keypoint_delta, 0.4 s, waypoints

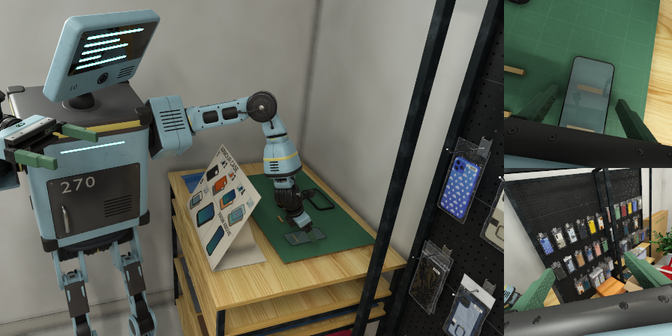R -317 317 665, 97 7 -25, -25 3 -97, 110. L 255 851 1180, 45 87 20, 40 0 -92, 92. Base. Camera 884, 3 45 89, 100 -6 0

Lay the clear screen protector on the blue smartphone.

R500500500 L499504500500499500500499500
